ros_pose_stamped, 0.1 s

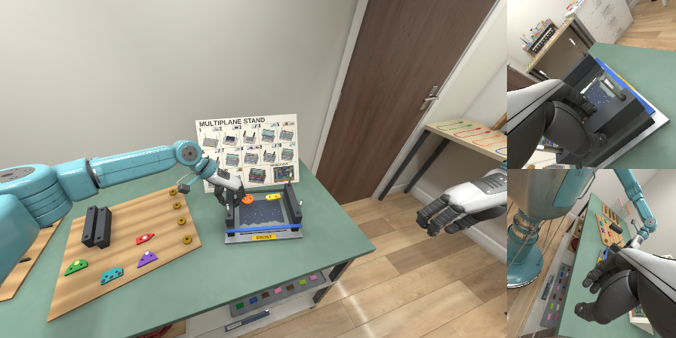R 383 -369 231, 0 0 -100, -3 100 0, 26, tips 16 26 125, 24 67 126, 6 68 126. L 526 109 101, 0 1 -100, -17 99 1, 19, tips 15 -27 124, 23 -60 125, 6 -61 125. Base. Head 4 39. Camera 152 6 557, 77 6 -63, 7 -100 0
right_pose: {position: {x: 0.3833, y: -0.3686, z: 0.2313}, orientation: {x: 0.015, y: -1.000, z: 0.000, w: 0.001}}
right_gripper: {position: 0.0265}
right_thumb: {thumb_x: 0.0155, thumb_y: 0.0259, thumb_z: 0.1246}
right_index: {index_x: 0.0238, index_y: 0.0670, index_z: 0.1256}
right_middle: {middle_x: 0.0060, middle_y: 0.0677, middle_z: 0.1258}
left_pose: {position: {x: 0.5258, y: 0.1086, z: 0.1006}, orientation: {x: 0.085, y: -0.996, z: -0.006, w: 0.001}}
left_gripper: {position: 0.0185}
left_thumb: {thumb_x: 0.0148, thumb_y: -0.0269, thumb_z: 0.1241}
left_index: {index_x: 0.0234, index_y: -0.0603, index_z: 0.1255}
left_middle: {middle_x: 0.0055, middle_y: -0.0606, middle_z: 0.1245}
base: {forward: 0.0000, left: 0.0000, turn_left: 0.000}
head: {pan: 0.072, tilt: 0.688}

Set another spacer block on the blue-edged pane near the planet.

right_pose: {position: {x: 0.3834, y: -0.3685, z: 0.2315}, orientation: {x: 0.015, y: -1.000, z: 0.000, w: 0.001}}
right_gripper: {position: 0.0264}
right_thumb: {thumb_x: 0.0156, thumb_y: 0.0259, thumb_z: 0.1246}
right_index: {index_x: 0.0237, index_y: 0.0669, index_z: 0.1255}
right_middle: {middle_x: 0.0060, middle_y: 0.0676, middle_z: 0.1258}
left_pose: {position: {x: 0.5258, y: 0.1086, z: 0.0846}, orientation: {x: 0.086, y: -0.996, z: -0.005, w: 0.000}}
left_gripper: {position: 0.0036}
left_thumb: {thumb_x: 0.0176, thumb_y: -0.0479, thumb_z: 0.1173}
left_index: {index_x: 0.0219, index_y: -0.0507, index_z: 0.1222}
left_middle: {middle_x: 0.0054, middle_y: -0.0519, middle_z: 0.1207}
base: {forward: 0.0001, left: 0.0001, turn_left: 0.000}
head: {pan: 0.073, tilt: 0.688}
